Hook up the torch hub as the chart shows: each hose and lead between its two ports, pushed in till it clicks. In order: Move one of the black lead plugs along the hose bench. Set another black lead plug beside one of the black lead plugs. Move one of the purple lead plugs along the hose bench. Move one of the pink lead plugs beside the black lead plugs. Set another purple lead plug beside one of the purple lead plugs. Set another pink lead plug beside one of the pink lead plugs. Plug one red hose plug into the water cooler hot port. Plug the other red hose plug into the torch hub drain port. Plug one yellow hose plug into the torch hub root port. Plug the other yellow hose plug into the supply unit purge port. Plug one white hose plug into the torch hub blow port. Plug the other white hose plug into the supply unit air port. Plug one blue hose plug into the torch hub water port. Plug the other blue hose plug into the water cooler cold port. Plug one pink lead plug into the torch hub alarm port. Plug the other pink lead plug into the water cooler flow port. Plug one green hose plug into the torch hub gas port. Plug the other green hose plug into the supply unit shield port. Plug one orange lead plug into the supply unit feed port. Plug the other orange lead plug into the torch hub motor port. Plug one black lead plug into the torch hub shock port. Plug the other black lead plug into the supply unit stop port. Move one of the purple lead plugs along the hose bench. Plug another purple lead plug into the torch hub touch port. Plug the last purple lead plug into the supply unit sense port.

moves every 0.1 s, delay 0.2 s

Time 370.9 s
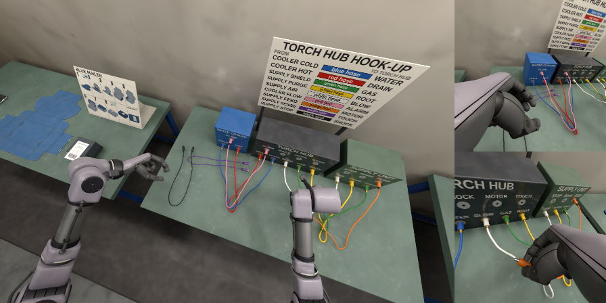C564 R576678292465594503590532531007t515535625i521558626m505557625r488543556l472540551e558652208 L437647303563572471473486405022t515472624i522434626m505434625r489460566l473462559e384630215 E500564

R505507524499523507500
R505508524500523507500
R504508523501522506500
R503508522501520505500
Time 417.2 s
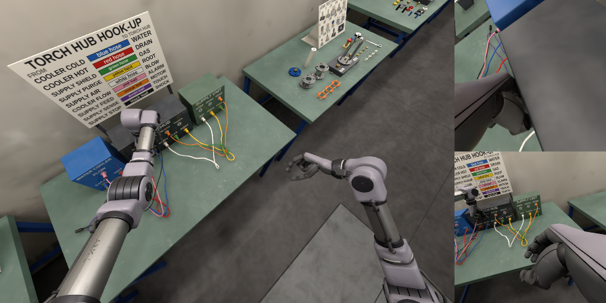C564 R558647303437572471473515595023t515528625i522566625m505566625r489540566l473538559e611630215 L404683356531587538557451566010t514466624i521441626m505440626r488457556l472460551e431615278 E500564

L501487475501501500500t501507500i501492499m500493500r500502505l500501504
L501489462502502500500t501506501i501494500m500495500r500503506l501503505
L501494451503502500500i500497500r500503507l501502506
L499500442504503501500r500501505l500501505
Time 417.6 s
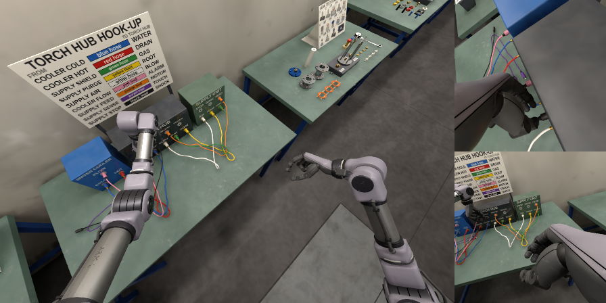C564 R558647303437572471473514595023t515528625i522566625m505566625r489540566l473538559e611630215 L404679344531586540558449564022t515472624i522434626m505434625r489460561l473462555e429629266 E500564

L497506439506504501500r500500504
L491508441506504501500l500500502
L483509442505504502500l500500501
L474508446504503503500
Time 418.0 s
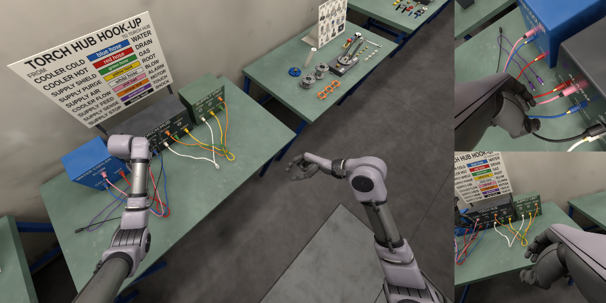C564 R558647303437572471473515595023t515528625i522566625m505566625r489540566l473538559e611630215 L402680322531584545562446558023t515472624i522434625m505434625r489460565l473462559e423645238 E500564

L465507452501500504500
L459506459498497505500
L458506465495495507500
L459508468492493507500
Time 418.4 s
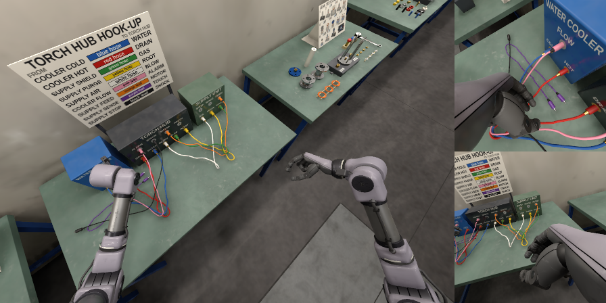C564 R558647303437572471473515595023t515528625i522566625m505566625r489540566l473538559e611630215 L386684300524585546565450557023t515472624i522434625m505434625r489460566l473462559e405644213 E500564

L462510471490491507500
L464510473488490507500
L466511474487490507500
L468512475486490507500
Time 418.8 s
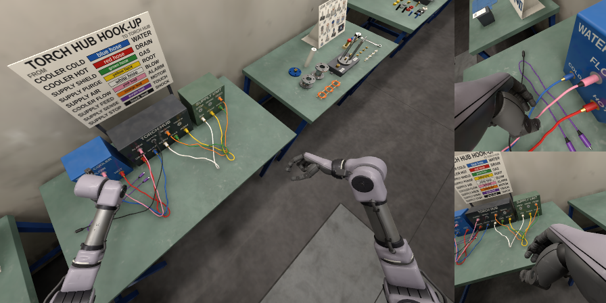C564 R558647303437572471473515595023t515528625i522566625m505566625r489540566l473538559e611630215 L371687289511592537562464570023t515472624i522434625m505434625r489460566l473462559e395638208 E500564

L468513475486489506500
L468514475486489505500
L467515473486490505500
L467515473488492504500
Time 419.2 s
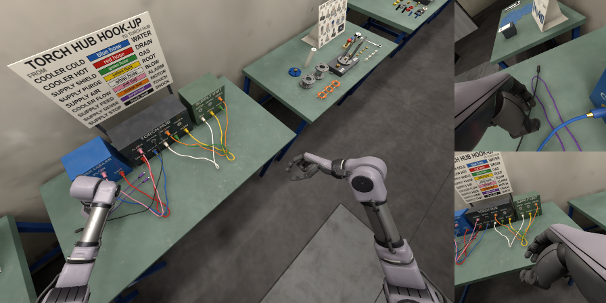C564 R558647303437572471473515595023t515528625i522566625m505566625r489540566l473538559e611630215 L357693277499598518552485584023t515472624i522434625m505434625r489460566l473462559e393637211 E500564

L469515474490494503500
L472513477493495502500
L480510483496497502500
L488506489
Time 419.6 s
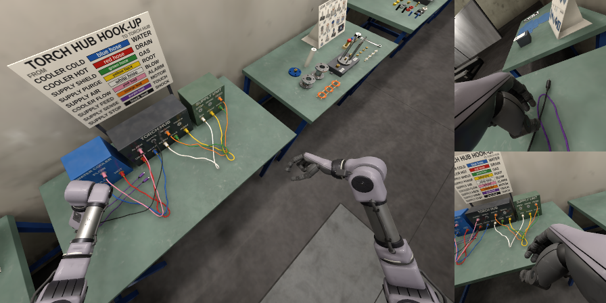C564 R558647303437572471473515595023t515528625i522566625m505566625r489540566l473538559e611630215 L344699266494600504544499590023t515472624i522434625m505434625r489460566l473462559e391635213 E500564

L495503495499500501500
hold
hold
hold
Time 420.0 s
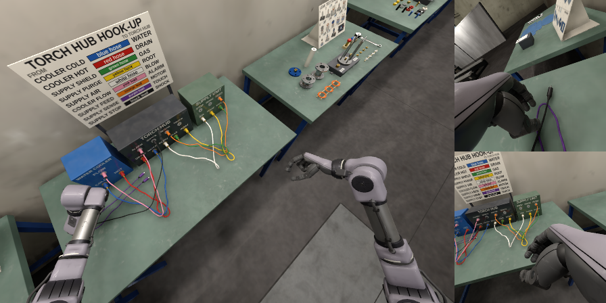C564 R558647303437572471473515595023t515528625i522566625m505566625r489540566l473538559e611630215 L340701263493600502543502590023t515472624i522434625m505434625r489460566l473462559e390635213 E500564

B503501504
B511503518
B521506536
B530508551
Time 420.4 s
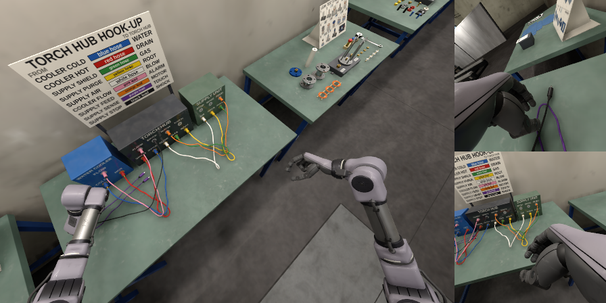C564 R558647303437572471473515595023t515528625i522566625m505566625r489540566l473538559e611630216 L341701262493600501543502590023t515472624i522434625m505434625r489460566l473462559e390635213 E500564

B534510555
B531509550
B520506533
B509502515
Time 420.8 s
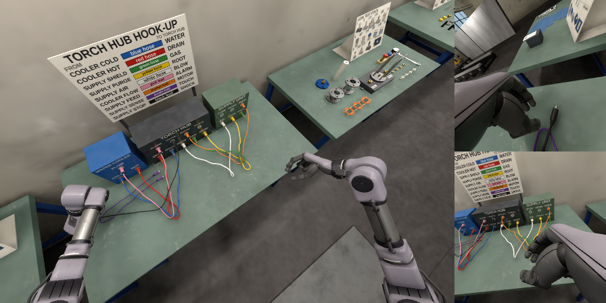C564 R558647303437572471473514595023t515528625i522566625m505566625r489540566l473538559e611630215 L340701263493600502543501590023t515472624i522434625m505434625r489460566l473462559e390635213 E500564

hold
hold
hold
hold
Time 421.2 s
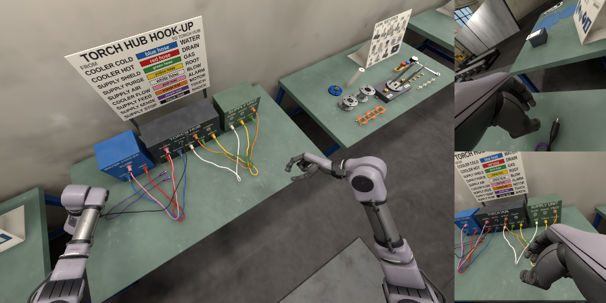C564 R558647303437572471473515595023t515528625i522566625m505566625r489540566l473538559e611630216 L341701263493600502543502590023t515472624i522434625m505434625r489460566l473462559e390635213 E500564

hold
L500501500
L499506503500497500500
L499511506500492500500
L498513511500488500500
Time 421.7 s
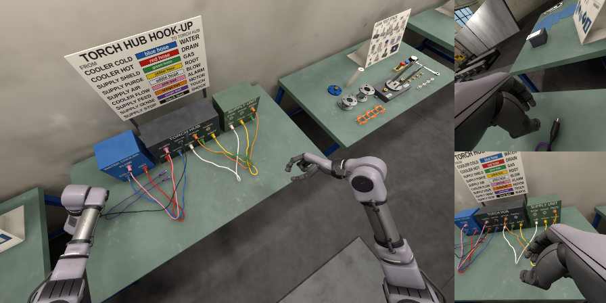C564 R558647303437572471473515595023t515528625i522566625m505566625r489540566l473538559e611630215 L340701263493600501542502591023t515472624i522434625m505434625r489460566l473462559e391635215 E500564

L497513513500485500500
L496513514500483500500
L497514513500485500500
L498514509500490500500
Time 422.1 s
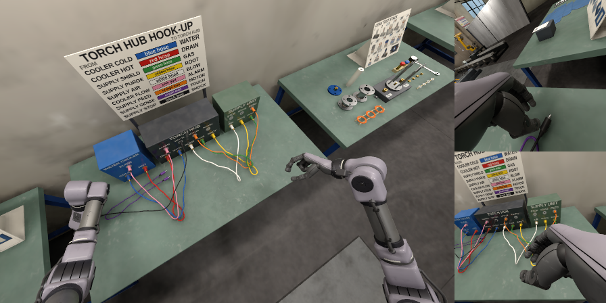C564 R558647303437572471473515595023t515528625i522566625m505566625r489540566l473538559e611630215 L339708268493600500521502598023t515472624i522434625m505434625r489460566l473462559e395635231 E500564

L500514504500495500500
L504510501
L507505502
L505502501
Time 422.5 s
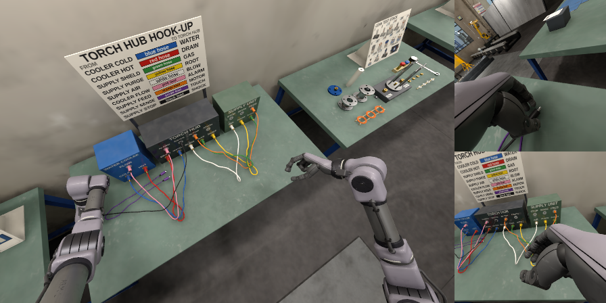C564 R558647303437572471473515595023t515528625i522566625m505566625r489540566l473538559e611630215 L339713271493600499512501599023t515472624i522434625m505434625r489460566l473462559e398631244 E500564

L503502500
L502502500500500500500
hold
Lt499499500i500502500m500501500
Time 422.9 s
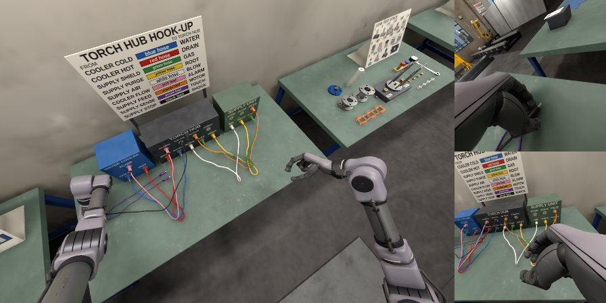C564 R558647303437572471473515595023t515528625i522566625m505566625r489540566l473538559e611630215 L340713271493600499512502599022t516471624i522434625m505434625r489460566l473462559e399632243 E500564

Lt499496500i500505500m500504500
hold
Lt499495500i499506500m500504500
Lt500495500i499506500m500504500
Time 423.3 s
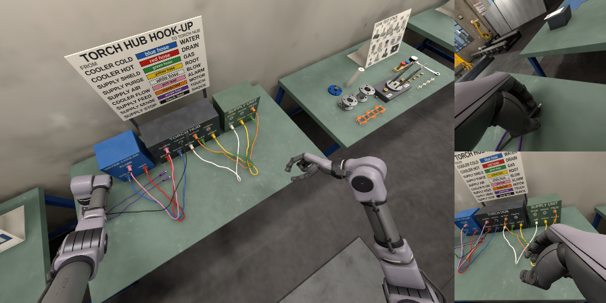C564 R558647303437572471473514595023t515528625i522566625m505566625r489540566l473538559e611630215 L340713271493600499512501599017t515470625i522438626m505437625r489460566l473462559e399632244 E500564

Lt500499500i500501500m500504501
Lm500504500
Lm500505500
Lm500505500
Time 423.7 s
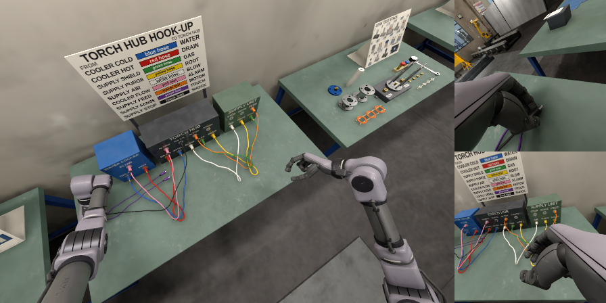C564 R558647303437572471473514595023t515528625i522566625m505566625r489540566l473538559e611630215 L340713271493600500512501599013t515469625i522440626m505442625r489460566l473462559e399632243 E500564

Lm500505500
Lt500490498i500505499m500502499
L501502499t502476492i499512496m500508496r500500498l500500498
Lt504464484i499518493m500513492r500500497
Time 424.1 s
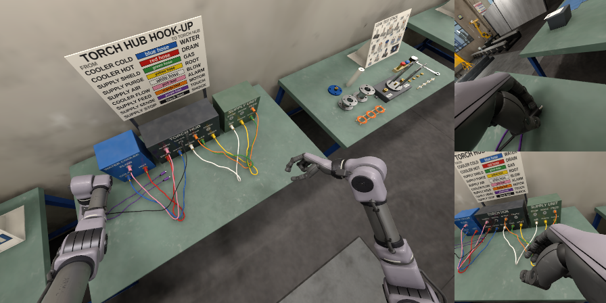C564 R558647303437572471473515595023t515528625i522566625m505566625r489540566l473538559e611630215 L340713271493600499512502599011t516469625i522440626m505446625r489460566l473462559e399632243 E500564

Lt504463481i498519492m500516490l500500497
Lt505463482i498520492m500517490r500500497
Lr500500497l500500498
L501500499t504467484i499518492m500516491l500500498
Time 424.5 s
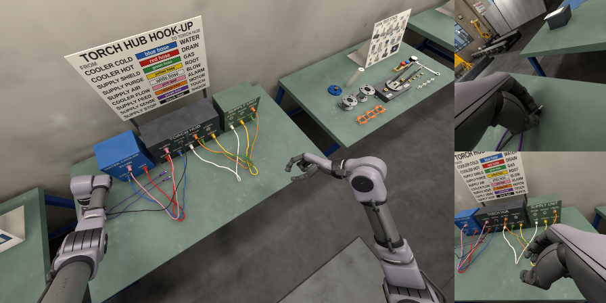C564 R558647303437572471473514595023t515528625i522566625m505566625r489540566l473538559e611630215 L340713271493600499512501599007t515466624i521442625m505445625r489460563l473462557e399632244 E500564

L502491499t503472488i499515494m500513493r500500497l500500498
L502481500501502500500t503476490i499513495m500511494l500499498
L502472501504507499500t503478492i499511496m500510495r500499497l500499498
L505468501507513498500t502481493i499510496l500499498
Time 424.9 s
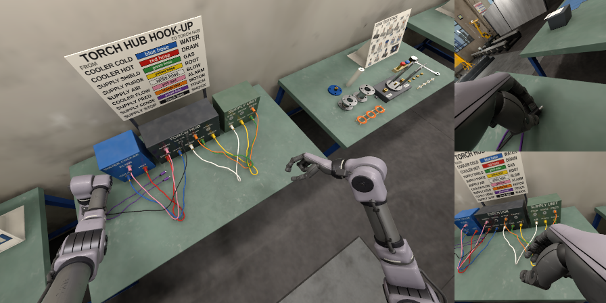C564 R558647303437572471473515595023t515528625i522566625m505566625r489540566l473538559e611630215 L341709271493600500513501599007t515466624i521442625m505445625r489460559l473462554e397633238 E500564

L508468502509517497500t502482494i499509497m500509496l500499498
L510468503510519496500t502483494r500499499
L511470505510520494500i499508497m500508496l500499499
L512473506510521493500t502484495r500499499l500499499
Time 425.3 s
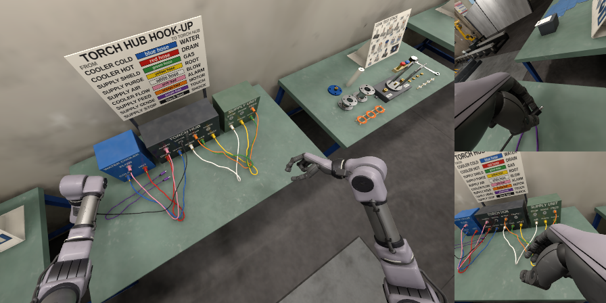C564 R558647303437572471473515595023t515528625i522566625m505566625r489540566l473538559e611630215 L343698273496599511531490595008t515467624i521442626m505445625r488459557l472461552e388633217 E500564

L514475508510522493500r500499499
L515476508509522492500
L516477510509521491500
L517478511508521490500
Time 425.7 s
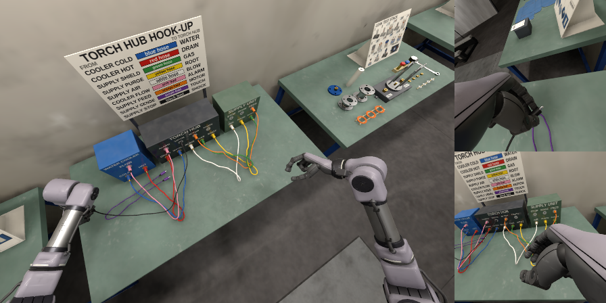C564 R558647303437572471473515595023t515528625i522566625m505566625r489540566l473538559e611630215 L350685276512596526559473576008t515467625i521442625m505445625r488457556l472460551e375621203 E500564

L520478512508521489500
L522479514507520489500t503484495
L525479517506519489500
L530480520506518489500
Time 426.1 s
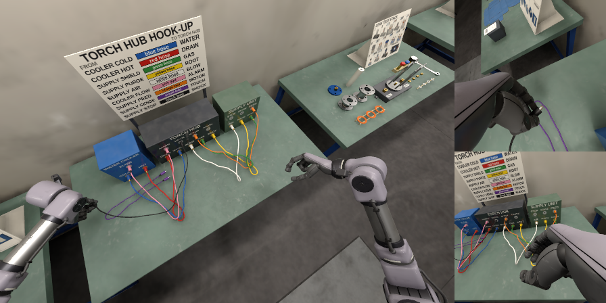C564 R558647303437572471473515595023t515528625i522566625m505566625r489540566l473538559e611630215 L359676281532590530573456553008t515467625i521442625m505445625r488457556l472460551e361596201 E500564

L532483520506514491500
L533486520505511492500
L535489521504508493500
L540493525504506494500
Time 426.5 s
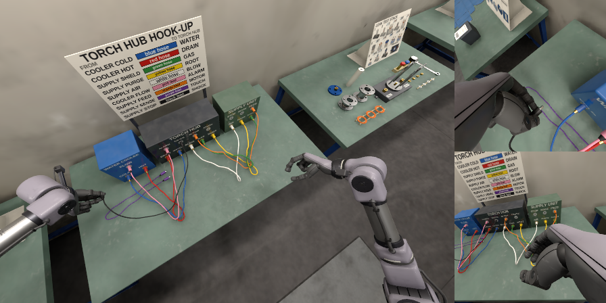C564 R558647303437572471473515595023t515528625i522566625m505566625r489540566l473538559e611630215 L370669288548583528576445535008t516467625i521442625m505445625r488457555l472460551e359590205 E500564

L544496528504504496500
L547501529504502497500
L545506528503501498500
L535508522
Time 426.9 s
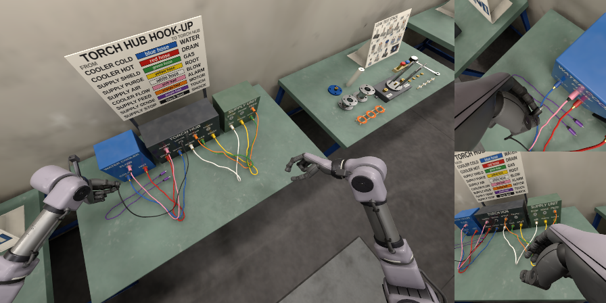C564 R558647303437572471473515595023t515528625i522566625m505566625r489540566l473538559e611630215 L387666299556578529574437526008t516467625i521442625m505445625r488457555l472460551e378624210 E500564

L524507515500500499500
L512505507
L504502502
hold
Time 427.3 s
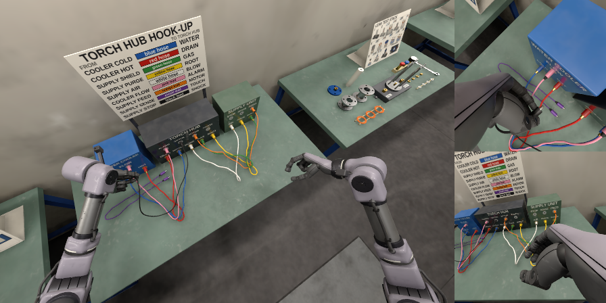C564 R558647303437572471473515595023t515528625i522566625m505566625r489540566l473538559e611630215 L400669307558576529572435524008t516467625i521442625m505445625r488457555l472460551e396638219 E500564

hold
L500500500
hold
hold
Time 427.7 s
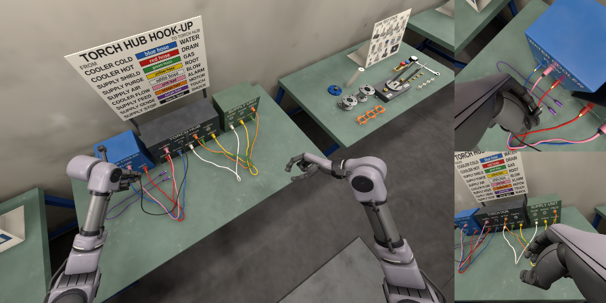C564 R558647303437572471473515595023t515528625i522566625m505566625r489540566l473538559e611630215 L401669307558576529572435524008t516467625i521442625m505445625r488457555l472460551e397639219 E500564

hold
hold
hold
hold
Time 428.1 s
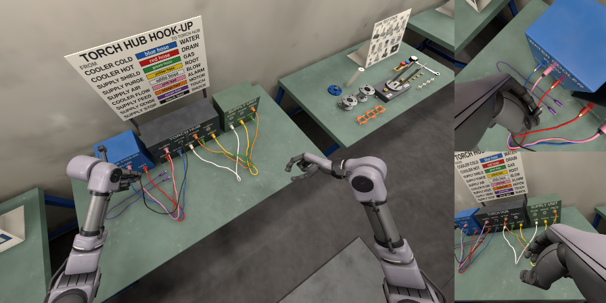C564 R558647303437572471473515595023t515528625i522566625m505566625r489540566l473538559e611630215 L401669307558576530572435524008t516467625i521442625m505445625r488457555l472460551e397639219 E500564

hold
hold
hold
hold
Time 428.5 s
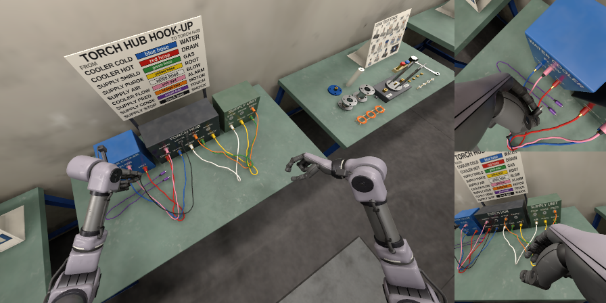C564 R558647303437572471473515595023t515528625i522566625m505566625r489540566l473538559e611630215 L401669307558576530572435524008t516467625i521442625m505445625r488457555l472460551e397639219 E500564

hold
hold
hold
B501497500
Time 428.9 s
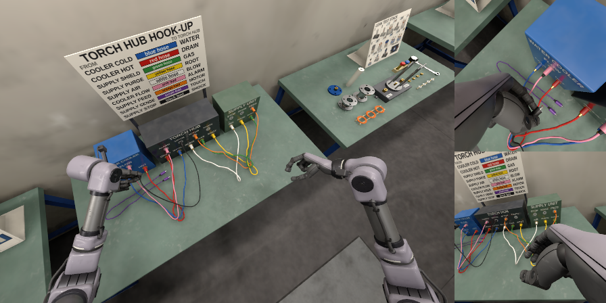C564 R558647303437572471473515595023t515528625i522566625m505566625r489540566l473538559e611630215 L401669307558576530572435524008t516467625i521442625m505445625r488457555l472460551e397639219 E500564

B504490500
B508480500
B512471500
Lt501484495i500507498 B515463500
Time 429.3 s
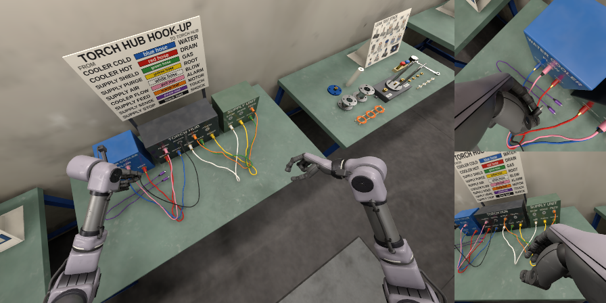C564 R558647303437572471473515595023t515528625i522566625m505566625r489540566l473538559e610630215 L401669307558576529572436524008t516467625i521442625m505445625r488457555l472460551e395639219 E500564

B518456500
B520450500
B523444500
B524441500
